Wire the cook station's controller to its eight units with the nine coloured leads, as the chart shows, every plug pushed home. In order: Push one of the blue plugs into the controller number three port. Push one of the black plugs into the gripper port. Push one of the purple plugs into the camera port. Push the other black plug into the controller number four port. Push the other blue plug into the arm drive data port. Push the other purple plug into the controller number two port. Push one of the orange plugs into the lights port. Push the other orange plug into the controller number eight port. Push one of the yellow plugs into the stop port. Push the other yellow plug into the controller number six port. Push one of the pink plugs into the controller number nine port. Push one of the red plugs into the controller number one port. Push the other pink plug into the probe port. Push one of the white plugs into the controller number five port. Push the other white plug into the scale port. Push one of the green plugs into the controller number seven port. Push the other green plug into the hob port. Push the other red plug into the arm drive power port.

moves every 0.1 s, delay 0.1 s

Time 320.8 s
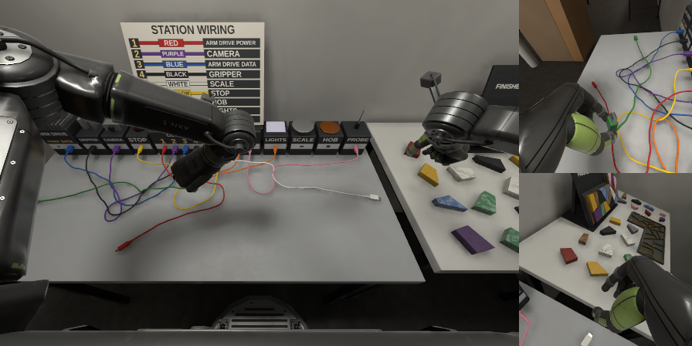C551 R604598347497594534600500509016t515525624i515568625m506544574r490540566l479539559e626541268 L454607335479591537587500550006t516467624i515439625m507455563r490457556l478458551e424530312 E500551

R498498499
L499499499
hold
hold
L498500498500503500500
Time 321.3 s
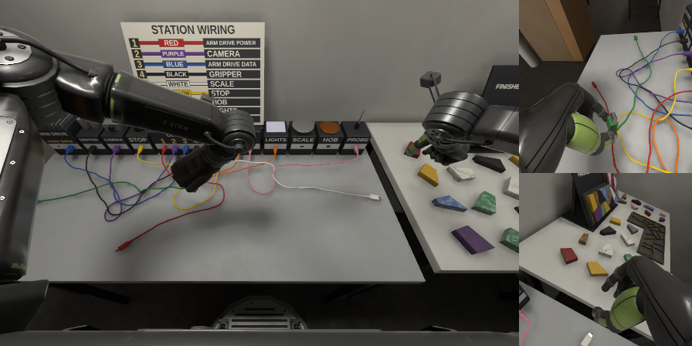C551 R604598347497594534600500509016t515525624i515568625m506544574r490540566l479539559e626541268 L454607335479591537587500550006t516467624i515439625m507455563r490457556l478458551e424530312 E500551

L496503497500507500500
L493505496500511500500
L492506495500515500500
L492507494501517500500
L491508495501517500500
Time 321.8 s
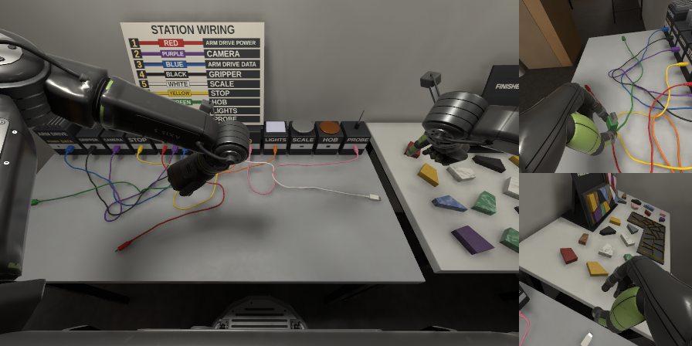C551 R604598347497594534600500509016t515525624i515568625m506544574r490540566l479539559e626541268 L453610334485591539593500536006t516467624i515439625m507455563r490457556l478458551e421530311 E500551

L491509495500516500500t500492498i501508498
L491509496500516500500
L491509496500517500500
L490510496500517500500
L489511496500517500500
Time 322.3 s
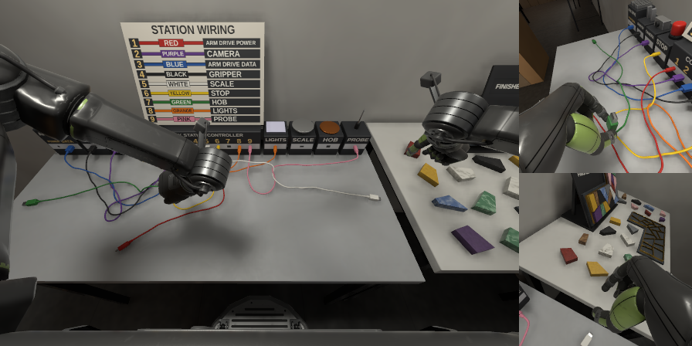C551 R604598347497594534600500509016t515525624i515568625m506544574r490540566l479539559e626541268 L449615333498591542600500505006t515467624i515439625m507455563r490457556l478458551e415530309 E500551

L488512497500516499500
L488514498500516499500e477511491
L487517499500517500500e472518489
L484521500501517500500t501491498i502510497e468525485
L482524502501516500500e465527481
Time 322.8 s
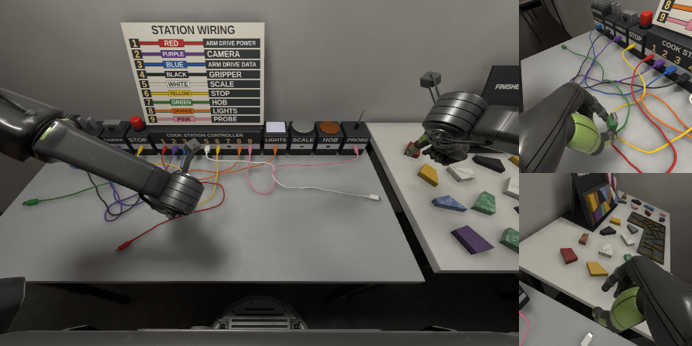C551 R604598347497594534600500509016t515525624i515568625m506544574r490540566l479539559e626541268 L444623332511591540596500473006t515467624i515439625m507455563r490457556l478458551e403535305 E500551

L487522504501512500500t501489497i502512496e472529483
L495517506t501486495i502514495e487525492
L501514508t501489496i501511496e497521499
L503512509t501491497i501509497e500520501
L503512508t501492498i501508498e502517501
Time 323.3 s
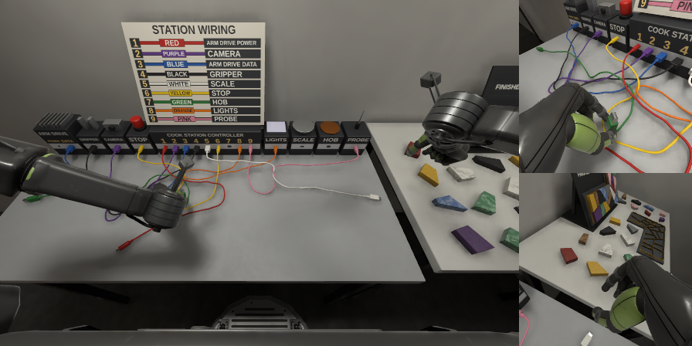C551 R604597347497594534600500509016t515525624i515568625m506544574r490540566l479539559e626541268 L440634335518591538590500457005t515467624i516439625m507455563r490457556l478458551e393549299 E500551

L503512508e506513504
L504512509
L505511510t500492498
L505510511
L504510511
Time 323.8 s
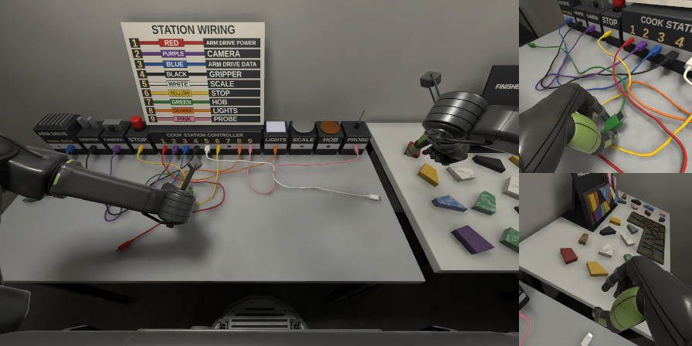C551 R604598347497594534600500509016t515525624i515568625m506544574r490540566l479539559e626541268 L442640340518591538591500458006t516467624i515439625m507455563r490457556l478458551e395555301 E500551

L503508509
L502504506
L501501502
hold
hold
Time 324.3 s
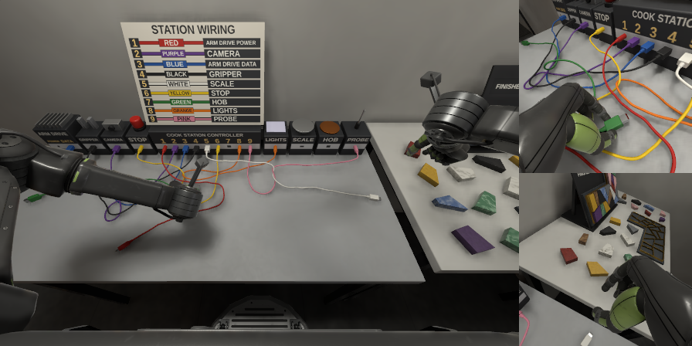C551 R604597347497594534600500509016t515525624i515568625m506544574r490540566l479539559e626541268 L444644344518591538591500458006t515467624i515439625m507455563r490457556l478458551e398557303 E500551

hold
hold
Lt500496499i500504499
Lt500501500i500499500
Lt500502500i500498500
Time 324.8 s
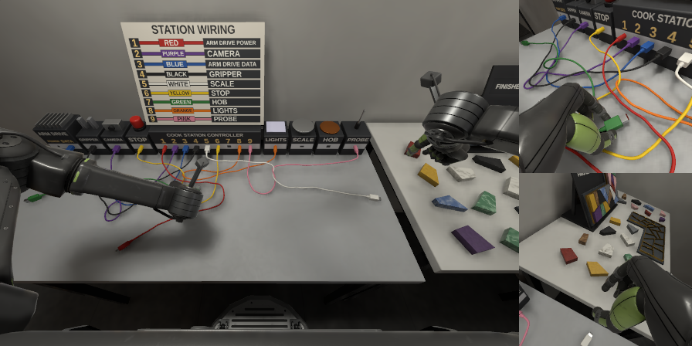C551 R604597347497594534600500509016t515525624i515568625m506544574r490540566l479539559e626541268 L444644344518591538591500458006t515468624i515439625m507455563r490457556l478458551e398557303 E500551

Lt500504500i500496500
hold
hold
Lt500502500m500500502r500502502l500501501
Li500499500m500502506r500502506l500501503
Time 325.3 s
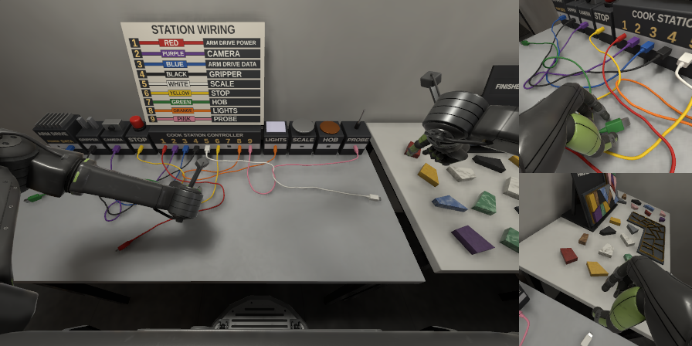C551 R604597347497594534600500509016t515525624i515568625m506544574r490540566l479539559e626541268 L444644344518591538591500458012t515472624i515434625m507455563r490457556l478458551e398557303 E500551

L500500500m500501507r500501505l500501503
L500502502m500500503r500500503l501502506
L501503502m500500502r500500502l500501503
L501504502m500500502r500500502l500500503
Lr500500502l500500502
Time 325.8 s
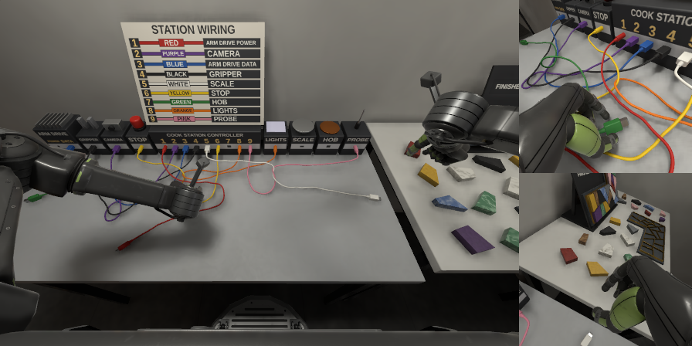C551 R604597347497594534600500509016t515525624i515568625m506544574r490540566l479539559e626541268 L445645345518591538590500457014t515473624i515433625m507456569r490459562l478461557e399558303 E500551

L499502500m500500502r500500502
Li499499500m500500502r500500502
Lt500501500m499500502r500500502l501500501
Lt500502500i499498500m499500502
L496501499i499497500
L492500498t500502501
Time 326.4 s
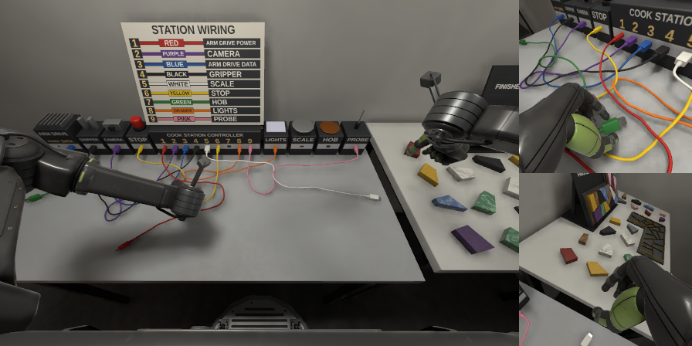C551 R604598348497594534600500509016t515525624i515568625m506544574r490540566l479539559e626541268 L445645346518590539590500457013t515473624i515434625m506457573r490459565l479461559e399558304 E500551

L488499497m500500501
L485499497i500497501
L488494498i500499501
L494487498
L500483497i500501500
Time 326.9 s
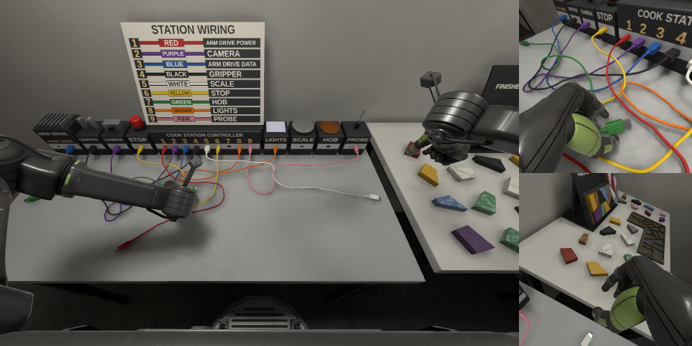C551 R604597347497594534600500509016t515525624i515568625m506544574r490540566l479539559e626541268 L440645345518591538591500458018t515476625i515430626m506457574r490459565l479461560e395557301 E500551

L504485495t500499499
L508490491500501500500i500501499
L510494489
L510496489500501500500i500501500
L507498491
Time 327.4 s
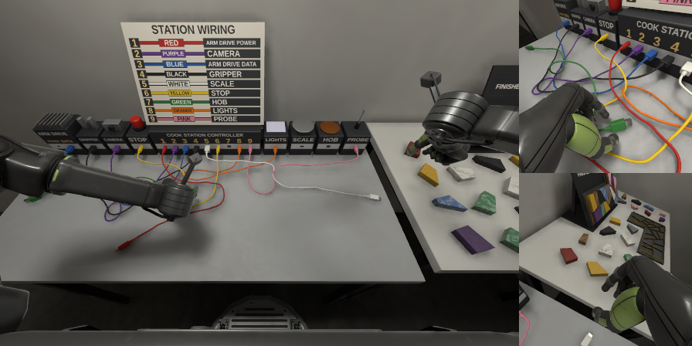C551 R604597347497594534600500509016t515525624i515568625m506544574r490540566l479539559e626541268 L442638342518591538590500457016t515475624i515431625m506457574r490459565l479461560e394554300 E500551

L504499494
L501499497
hold
hold
L497501504500502500500
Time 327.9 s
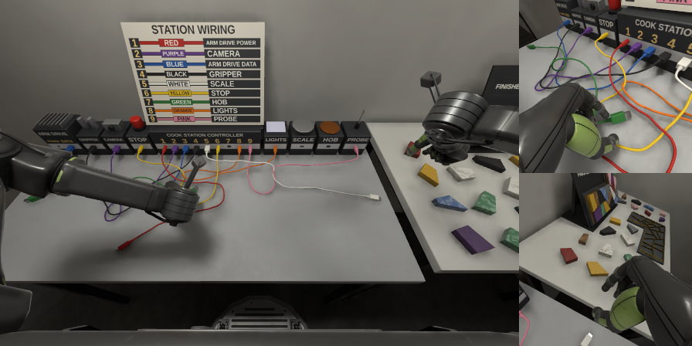C551 R604597347497594534600500509016t515525624i515568625m506544574r490540566l479539559e626541268 L445638339519591538590500456016t515475624i515431626m506457574r490459565l479461560e396554301 E500551

L494502509500503500500
L492503512500503500500
L491505513500503500500
L493510509e501500501
L496513505
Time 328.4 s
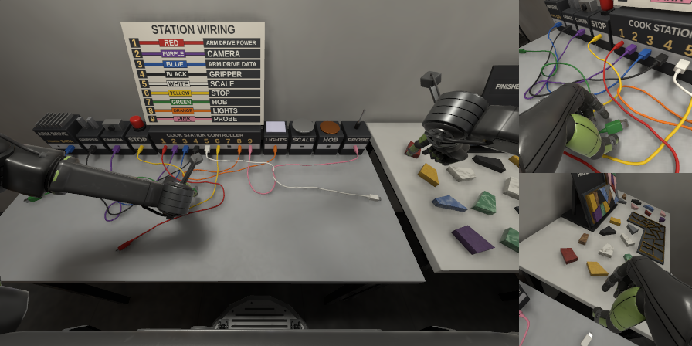C551 R604597347497594534600500509016t515525624i515568625m506544574r490540566l479539559e626541268 L442641345520591537588500452016t515475624i515431626m506457574r490459565l479461560e394554300 E500551

L499511502
L499507500
L497503500
L495501501
L494499501
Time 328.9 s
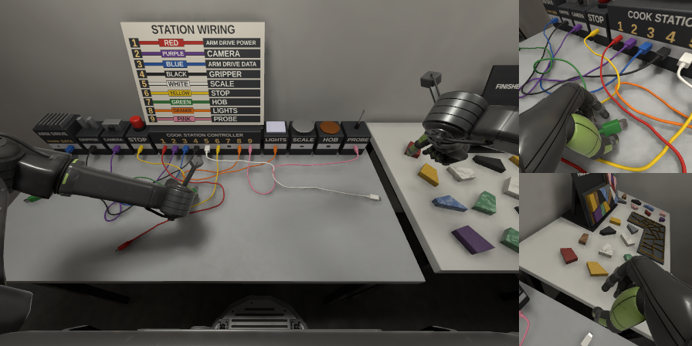C551 R604597347497594534600500509016t515525624i515568625m506544574r490540566l479539559e626541268 L441645346520591537588500452016t515475624i515431626m506457574r490459565l479461560e395556301 E500551

L494499502
L494499502
L495499501
hold
L499499500
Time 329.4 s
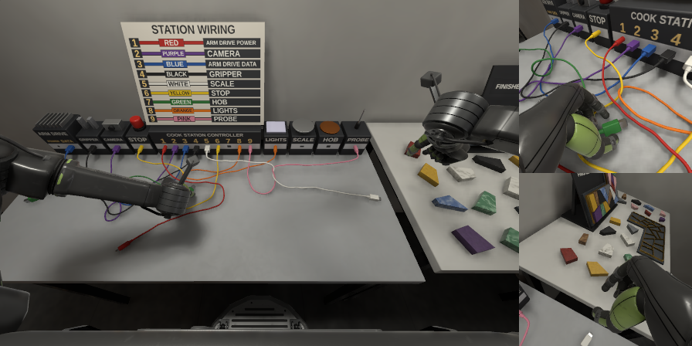C551 R604597347497594534600500509016t515525624i515568625m506544574r490540566l479539559e626541268 L438645347520591537588500452016t515475624i515432626m506457574r490459565l479461560e394555300 E500551

hold
hold
hold
hold
hold
